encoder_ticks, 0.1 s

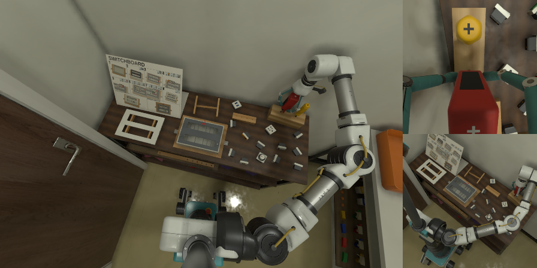R joints 106 51 -88 58 -91 99 53, 676 -412 143, 0 0 -100, -70 71 0, 39, tips 0 -27 198, 24 15 198, -19 12 197. Torso joints 238. Base. Camera 163 -5 954, 36 4 -93, 9 -100 -1
3256,2632,1047,2712,1016,3179,2646,39,0,-27,198,24,15,198,-19,12,197,238,0,0,2048

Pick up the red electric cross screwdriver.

3292,2617,1053,2687,1013,3219,2635,24,0,5,187,-15,-15,179,16,-9,181,238,0,0,2048
